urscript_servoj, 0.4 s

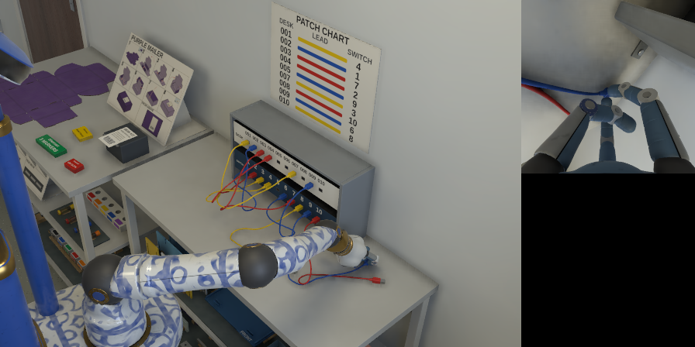R joints 43 75 60 79 82 -30 -136, 769 -81 18, 65 5 -76, 75 7 65, 19, tips 0 28 103, 10 2 142, -13 5 144. Torso joints 501. Base. Camera -183 -1025 1291, 43 68 -59, 85 -53 0
servoj([0.7440, 1.3024, 1.0470, 1.3803, 1.4368, -0.5249, -2.3694])
rq_move(221)
set_thumb([0.000, 0.028, 0.103])
set_index([0.010, 0.002, 0.142])
set_middle([-0.013, 0.005, 0.144])
set_torso([0.501])
set_base([0.000, 0.000, 0.0000])

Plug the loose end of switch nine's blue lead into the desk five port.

servoj([0.7750, 1.2878, 1.0407, 1.4241, 1.4170, -0.5114, -2.3453])
rq_move(248)
set_index([-0.004, 0.002, 0.135])
set_middle([0.001, 0.002, 0.136])
set_base([0.000, 0.000, 0.0002])
